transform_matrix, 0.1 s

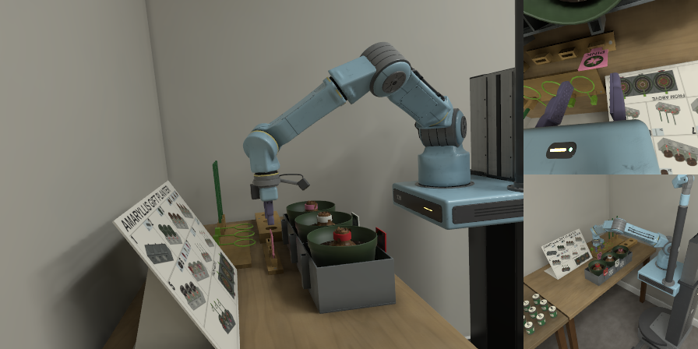R 630 191 143, 0 0 -100, -3 100 0, 58. Base. Camera 684 1058 369, -5 -99 -12, -99 6 -9
matrix: -1.000 -0.026 -0.002 0.630 -0.026 1.000 -0.002 0.191 0.002 -0.002 -1.000 0.143; gripper: 0.058
base: 0.000 0.000 0.000

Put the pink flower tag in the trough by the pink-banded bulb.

matrix: -1.000 -0.021 -0.002 0.630 -0.021 1.000 -0.002 0.191 0.002 -0.002 -1.000 0.141
